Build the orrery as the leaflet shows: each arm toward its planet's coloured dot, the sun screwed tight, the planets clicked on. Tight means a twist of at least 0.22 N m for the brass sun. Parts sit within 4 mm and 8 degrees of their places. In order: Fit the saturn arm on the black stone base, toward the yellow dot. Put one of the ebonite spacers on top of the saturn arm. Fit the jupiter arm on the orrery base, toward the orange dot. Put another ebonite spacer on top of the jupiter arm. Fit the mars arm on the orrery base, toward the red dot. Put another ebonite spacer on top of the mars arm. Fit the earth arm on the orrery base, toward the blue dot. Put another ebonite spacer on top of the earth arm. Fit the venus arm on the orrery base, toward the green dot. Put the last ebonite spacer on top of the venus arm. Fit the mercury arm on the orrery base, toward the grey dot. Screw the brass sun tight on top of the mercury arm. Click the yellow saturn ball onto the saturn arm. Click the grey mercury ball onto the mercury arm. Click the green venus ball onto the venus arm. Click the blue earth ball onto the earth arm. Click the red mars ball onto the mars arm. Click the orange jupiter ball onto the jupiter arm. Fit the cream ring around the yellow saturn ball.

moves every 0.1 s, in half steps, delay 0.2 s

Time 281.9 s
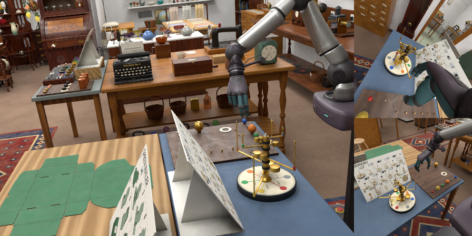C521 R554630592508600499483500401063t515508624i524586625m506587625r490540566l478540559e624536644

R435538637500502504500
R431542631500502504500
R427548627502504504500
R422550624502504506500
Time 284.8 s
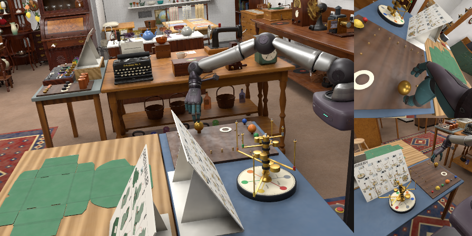C521 R513660658500600500478500402064t515508624i524586625m506587625r490540566l478540559e596582665

R502550500
R502546500
R502540498
R504528498
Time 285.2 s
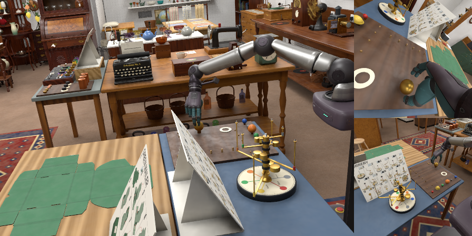C521 R512667658500600500478500402064t515508624i524586625m506587625r490540566l478540559e595586666

hold
hold
hold
hold
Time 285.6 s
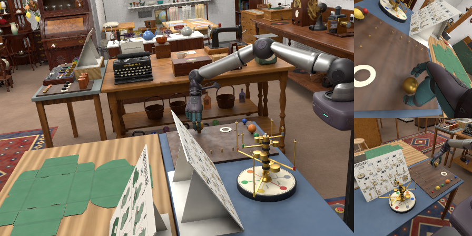C521 R513671658500600500478500402064t515508624i524586625m506587625r490540566l478540559e594587666

Rt500505500i500495500m500495500
hold
Rt500505500i500495500m500495500
Rt500504500i500495500m500495500
Rt500504500i500495500m500495500
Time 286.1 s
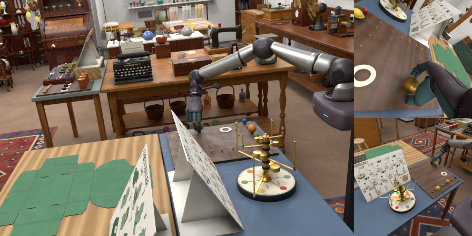C521 R513671658500600500478500402056t515512624i524582625m506582625r490540566l478540559e594587666

Rt500504500i500495500m500495500
Rt500504500i500495500m500495500
Rt500499500i500495500m500495500
Ri500495500m500495500
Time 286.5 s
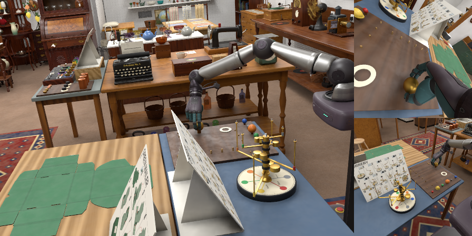C521 R513671658500600500478500402045t515516625i524575626m506576625r490540566l478540559e595587666

Rt500505499i500498499m500499499
Rt501516498i499496499m500497499r500500498l501500498
Rt501524496i499493499m500494498r500500497
Rt501523495i499491498m500491497l501500497
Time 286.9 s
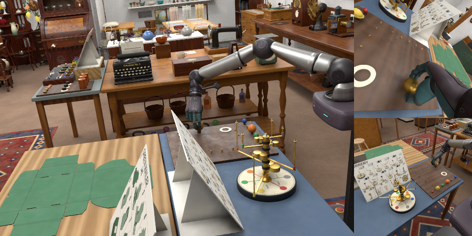C521 R513671658500600500478500402044t515515624i524573625m506574625r490540566l478539559e594587666

R502490498i499488498m500488497r500500497
R502476498t502522495i499487497r500500497l500500498
R503448492500498502500l500500498
R505424480500494502500r500500497l500500498
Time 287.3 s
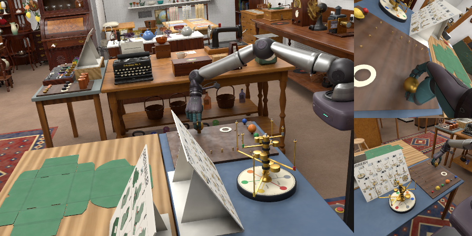C521 R513670658500600500478500402041t515518624i524573625m506574625r490540562l479540556e595587666

R511408453500486500500
R519402425500476500500i498489498r500501497l500501498
R523404400500468500500
R528408386500462500500
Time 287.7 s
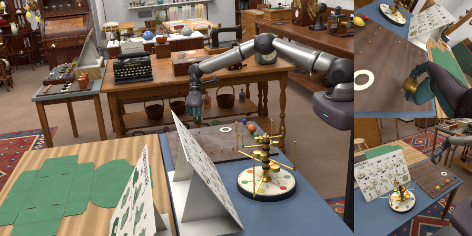C521 R513659654500600500482500402041t515517624i524573625m506574625r490540559l479540554e597578664

R530414378500460500500r500501498l500501498
R530416376500460498500
R531418374500460498500
R531418374500460498500r499502499
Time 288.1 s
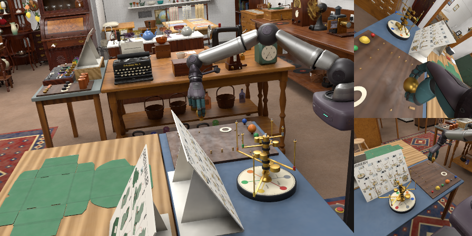C521 R517645637499600500502500400041t515518624i524573625m506574625r490541557l478541552e598567657

R535422373500460500500
R537428373498458500500
R543434371498458500500
R547440370498456500500
